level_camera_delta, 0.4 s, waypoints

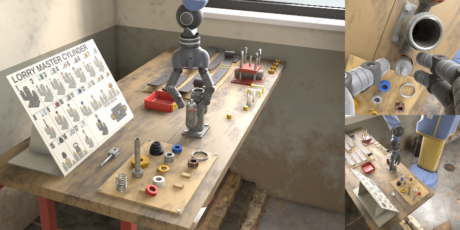R 67 507 1217, 5 100 1, 100 -5 -3, 38, tips 0 -31 177, 15 29 178, -15 29 178. Base. Camera 629, 1 41 91, 100 -2 0

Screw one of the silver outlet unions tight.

R499501501500495500497t500503500i500497500m500497500 B500500500
